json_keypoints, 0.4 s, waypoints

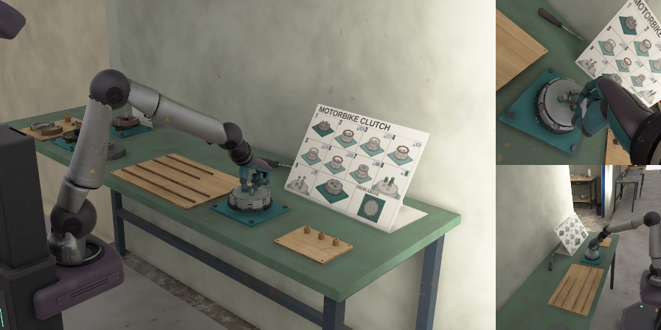R 566 -148 61, 1 0 -100, 100 4 1, 0, tips 17 35 105, 19 56 108, 6 44 63, -10 42 57, -22 42 51. Base. Camera -635 -1314 787, 66 66 -36, 70 -71 0
{"arm": {"points": [564.5, -148.3, 181.4, 555.7, -148.6, 61.3, 575.7, -147.8, 61.5], "thumb": [17.0, 35.3, 105.0], "index": [19.3, 56.1, 107.7], "middle": [6.4, 44.3, 63.2], "ring": [-10.0, 42.2, 56.6], "little": [-21.7, 42.0, 51.4]}, "base": [0.0, 0.0, 0.000]}

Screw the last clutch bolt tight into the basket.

{"arm": {"points": [564.3, -148.1, 174.5, 554.6, -147.7, 54.4, 575.3, -147.8, 54.5], "thumb": [18.5, 43.8, 101.6], "index": [20.7, 46.0, 101.7], "middle": [6.4, 44.5, 63.1], "ring": [-10.4, 41.8, 57.0], "little": [-21.1, 41.3, 51.7]}, "base": [0.0, -0.1, -0.001]}
